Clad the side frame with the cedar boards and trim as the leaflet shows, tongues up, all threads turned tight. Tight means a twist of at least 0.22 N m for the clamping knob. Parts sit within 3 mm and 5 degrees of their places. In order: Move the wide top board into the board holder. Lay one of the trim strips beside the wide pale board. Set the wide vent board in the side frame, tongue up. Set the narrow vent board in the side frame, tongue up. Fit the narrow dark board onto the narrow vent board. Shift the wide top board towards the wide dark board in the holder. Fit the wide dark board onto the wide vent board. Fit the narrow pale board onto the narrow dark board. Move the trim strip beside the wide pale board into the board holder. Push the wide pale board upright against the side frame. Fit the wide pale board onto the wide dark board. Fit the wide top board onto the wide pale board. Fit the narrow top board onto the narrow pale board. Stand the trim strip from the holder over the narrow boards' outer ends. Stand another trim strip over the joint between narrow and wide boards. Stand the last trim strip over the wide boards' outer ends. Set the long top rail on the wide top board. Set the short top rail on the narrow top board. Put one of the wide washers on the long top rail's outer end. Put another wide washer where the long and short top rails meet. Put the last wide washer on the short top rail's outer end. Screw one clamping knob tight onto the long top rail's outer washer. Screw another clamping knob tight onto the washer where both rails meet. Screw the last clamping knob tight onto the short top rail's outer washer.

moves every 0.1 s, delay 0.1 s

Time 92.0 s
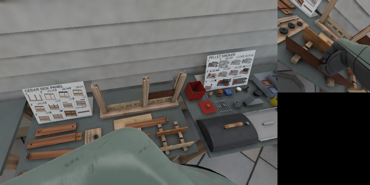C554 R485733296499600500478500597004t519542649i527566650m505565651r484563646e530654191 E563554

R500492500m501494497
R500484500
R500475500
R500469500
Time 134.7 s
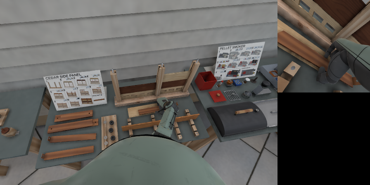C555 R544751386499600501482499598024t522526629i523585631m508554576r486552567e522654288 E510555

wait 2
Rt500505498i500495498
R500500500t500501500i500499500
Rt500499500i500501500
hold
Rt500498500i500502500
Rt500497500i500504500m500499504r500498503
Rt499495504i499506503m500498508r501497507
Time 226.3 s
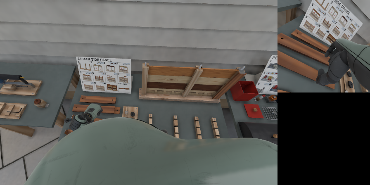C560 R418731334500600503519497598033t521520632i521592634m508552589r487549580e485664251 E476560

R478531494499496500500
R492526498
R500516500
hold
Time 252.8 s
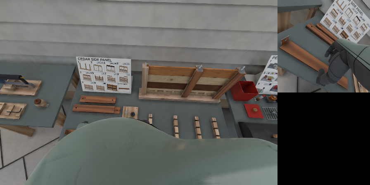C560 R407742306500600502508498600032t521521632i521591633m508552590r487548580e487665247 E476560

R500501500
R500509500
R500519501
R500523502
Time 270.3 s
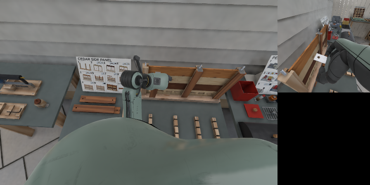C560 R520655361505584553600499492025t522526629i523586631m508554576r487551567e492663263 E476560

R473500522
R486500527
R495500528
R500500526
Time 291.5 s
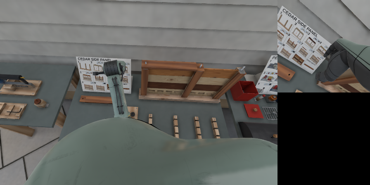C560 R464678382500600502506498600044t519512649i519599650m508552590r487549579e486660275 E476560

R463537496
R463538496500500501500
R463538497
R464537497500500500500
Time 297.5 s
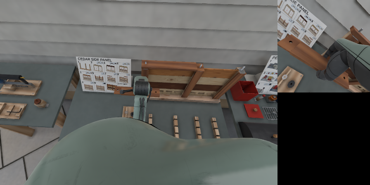C560 R502687361499600501506499600033t520520649i519591650m508554576r487551568e495665252 E476560

R549474497t500518497m500501499r500501499
R549474497
R549473497
R548472497
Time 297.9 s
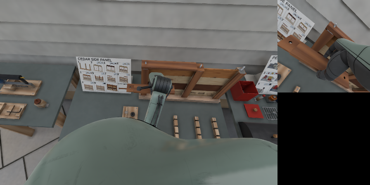C560 R526674359500600501506499600034t519520649i519591650m508554576r487552567e501663261 E476560

R548472498
R548472499
R548473500
R548474501
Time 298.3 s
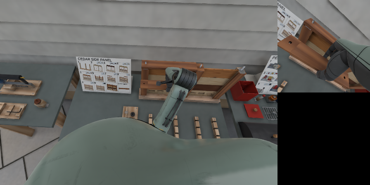C560 R547662358500600501506499600034t519520649i519591650m508554576r487552567e513659272 E476560

R549474502
R549475505
R550477507
R550479509
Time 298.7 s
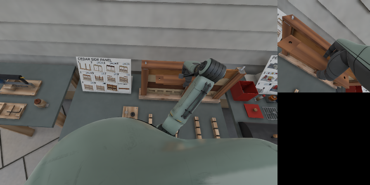C560 R569651360500600501506499600034t519520649i519591650m508554576r487552567e529651282 E476560

R549480511
R549481514
R549482516
R549483518500501499500
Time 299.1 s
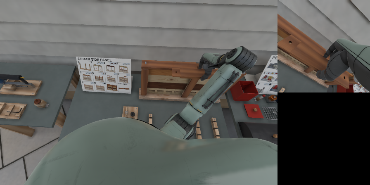C560 R591643366499600500506500600034t519520649i519591650m508554576r487552567e544639290 E476560

R548483520
R546484521
R544487521
R541492520501501499500
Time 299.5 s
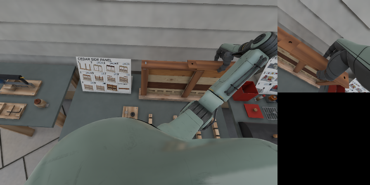C560 R609637373499600499506501600034t519520649i519591650m508554576r487552567e555627295 E476560

R536500518
R532507517
R524514513
R512520507
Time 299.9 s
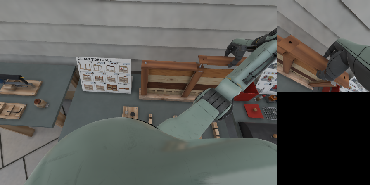C560 R625638381499600500507501600034t519520648i519591650m508554576r487552567e564611300 E476560

R503518503
R499509501
hold
hold
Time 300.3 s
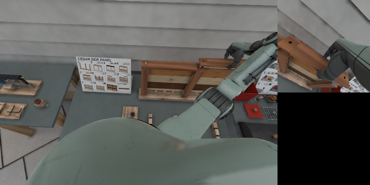C560 R627644382500600500507500600034t519520648i519591650m508554576r487552567e565610300 E476560

R500500500
R500503500
R500506500500500501500
R499507500
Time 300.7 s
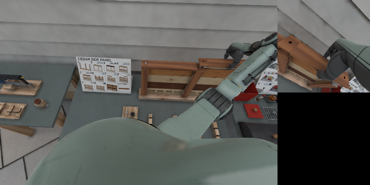C560 R627645382500600500507500600034t519520648i519591650m508554576r487552567e565610300 E476560

R500506500
R500505500
R500504499
R499503499
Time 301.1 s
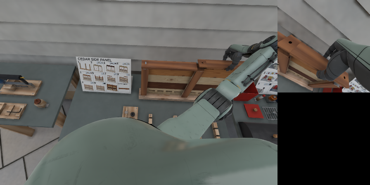C560 R627648382499600500507500600034t519520648i519591650m508554576r487552567e565611300 E476560

hold
hold
hold
R501508500500500501500
R501515500
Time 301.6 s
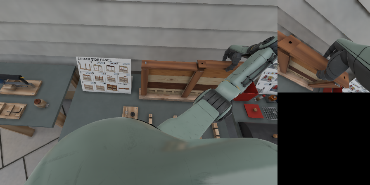C560 R627649382499600500507500600034t519520648i519591650m508554576r487552567e565611300 E476560

R501515499
R500510500
hold
hold
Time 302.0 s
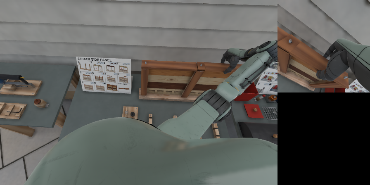C560 R627654382498600500507500600034t519520649i519591650m508554576r487552567e564612299 E476560

hold
Rt501514498i502486498
Rt500505500i501495500
R500499500t500499500i500501500
hold
R500499500i500501500
Rt500499500
Rt500497500i500503500
Rt500493500i500507500m500499504r500498503
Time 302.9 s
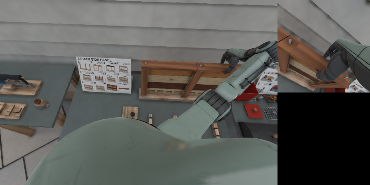C560 R627654382498600500507500600037t519517649i519593650m508554576r487552567e564612299 E476560

Rt500495500m500498508r500497507
Rm500498509r500497509
Rt501500500m500499508r500499507
R499491499m500500506r500500505
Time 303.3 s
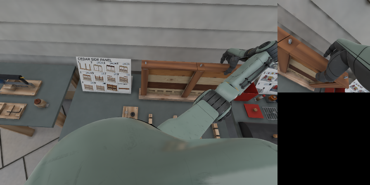C560 R627654382498600500507500600045t519512649i519600650m508552584r487548575e564612299 E476560

R499479499r500500503
R493468501500496500500r500500502
R484462502500490500500m500500501
R479468503500488500500r500500501
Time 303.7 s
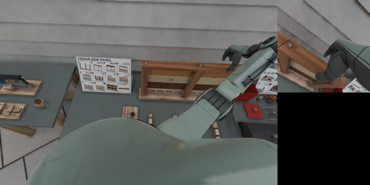C560 R626646382498600500505500600045t520512649i519600650m508552589r487548579e565610300 E476560

R479481502500488500500
R485492501500491500500
R494497501
hold
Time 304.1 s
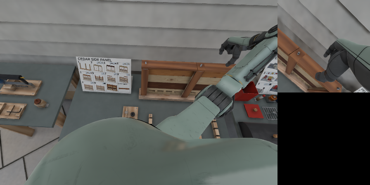C560 R618636383499600501488499599045t520512649i519600650m508552589r487548580e565609302 E476560

R500500500500500501500
hold
Rt500499500i500502500
Rt500493501i500509501
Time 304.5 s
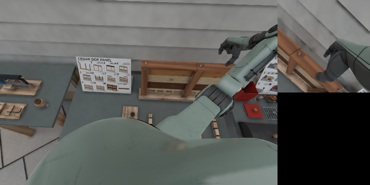C560 R618636383498600501487499599045t520512649i519600650m508552589r487548580e565608302 E476560

Rt500483501i500517500
Rt500482500i500519499
Rt500483498i501514498
Ri501508498
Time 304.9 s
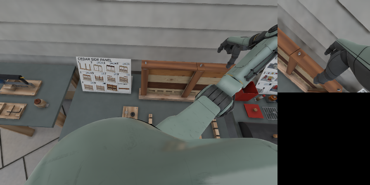C560 R618636383498600501488499599069t520497650i519618650m508552589r487548580e565608302 E476560

hold
hold
hold
Ri500502499
B500500501
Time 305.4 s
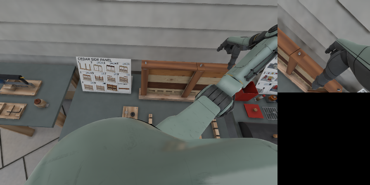C560 R618636383498600501488499599081t519487648i520623649m508552589r487548580e565608302 E476560

B500500507
B500500515
B500500525
R498500501 B500500533
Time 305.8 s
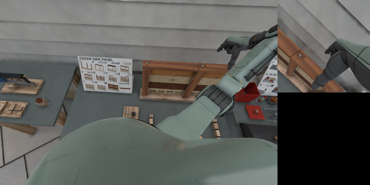C560 R618636383498600501488499599080t519487648i520620650m508552589r487548580e565608302 E476560

B500500540
B500500547
R499499500 B500500553
B500500558
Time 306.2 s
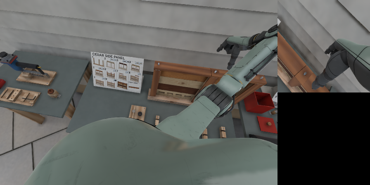C560 R617636383498600501488499599080t519487648i520620650m508552589r487548580e563608304 E476560

B500500561
R499500501 B500500563
B500500565
B500500565
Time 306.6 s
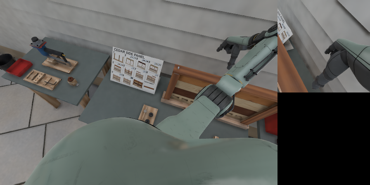C560 R617636384498600501488499599080t519487648i520620650m508552589r487548580e563608304 E476560

B500500564
B500500561
B500500557
R500500499 B500500553
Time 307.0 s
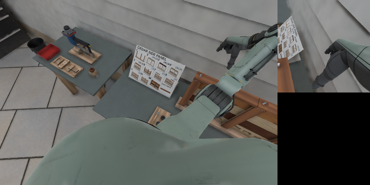C560 R617636384498600500488499599080t519487648i520620650m508552589r487548580e563608304 E476560

B501500547
B501500540
B500500533
R501500499 B500500525
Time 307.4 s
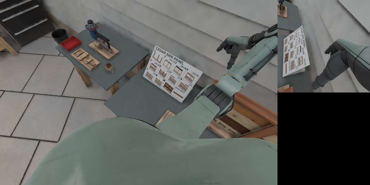C560 R617636384499600500488499599080t520487648i520620650m508552589r487548580e564608303 E476560

B500500516
R502499498 B500500507
B495500501
B485500499
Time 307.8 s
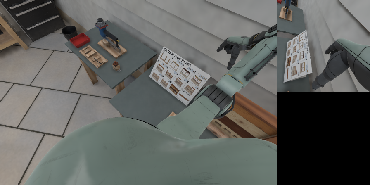C560 R618636383499600500488499599080t520487648i520620650m508552589r487548580e565608302 E476560

B473500499
B463500499
B454500499
B448500499
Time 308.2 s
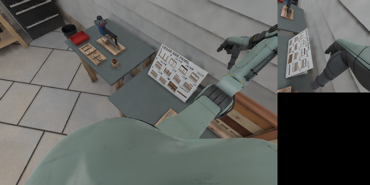C560 R618636383499600500488500599080t520487648i520620650m508552589r487548580e565608301 E476560

B445500499
B445500500
B448500500
B454500500
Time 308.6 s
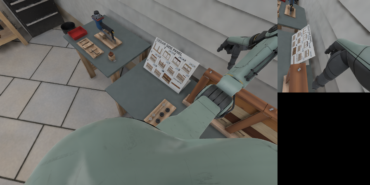C560 R618636383498600501488499599080t520487648i520620650m508552589r487548580e565608302 E476560

B461500500
B471500500
B483500500
B494500499
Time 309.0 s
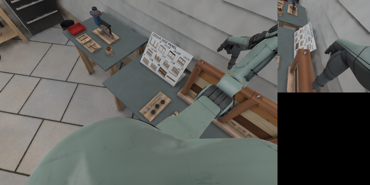C560 R618636384498600501488499599080t520487648i520620650m508552589r487548580e565608303 E476560

B500500495
B501500488
B500500481
B500500473
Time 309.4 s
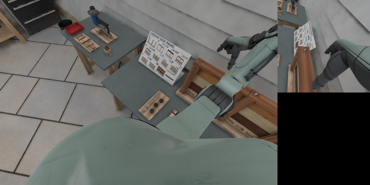C560 R618636383499600500488499599080t520487648i520620650m508552589r487548580e566608301 E476560

R502499497 B500500465
R501500499 B500500459
B500500454
R500500500 B500500448
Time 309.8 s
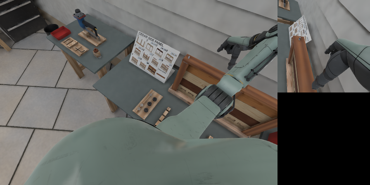C560 R618636383498600501488499599080t520487648i520620650m508552589r487548580e566608301 E476560

B500500443
B500500440
R501499499 B500500437
B500500435
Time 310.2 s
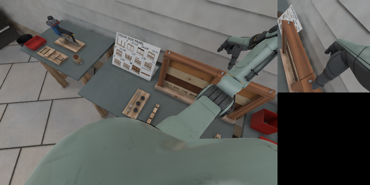C560 R618636383498600501488499599080t520487648i520620650m508552589r487548580e565608302 E476560

B500500433
B500500433
B500500433
B500500435
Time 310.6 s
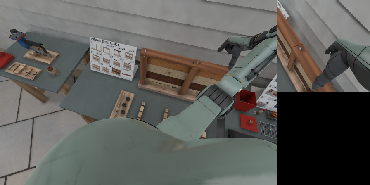C560 R618636383498600501488499599080t520487648i520620650m508552589r487548580e567608300 E476560

B500500438
B500500441
R499500500 B500500444
B500500449
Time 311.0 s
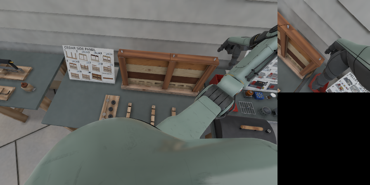C560 R618636383498600501488499599080t520487648i520620650m508552589r487548580e567608301 E476560

B500500455
B500500461
B500500467
R498500501 B500500474
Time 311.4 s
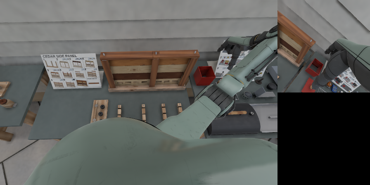C560 R618636383498600501488499599080t520487648i520620650m508552589r487548580e565608302 E476560

B500500482
R498499501 B499500490
hold
R499500500
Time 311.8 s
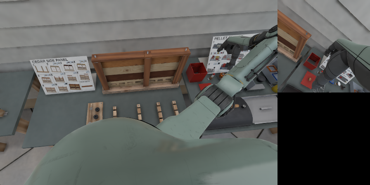C560 R618636383498600501488499599080t520487648i520620650m508552589r487548580e565608302 E476560

hold
hold
hold
hold
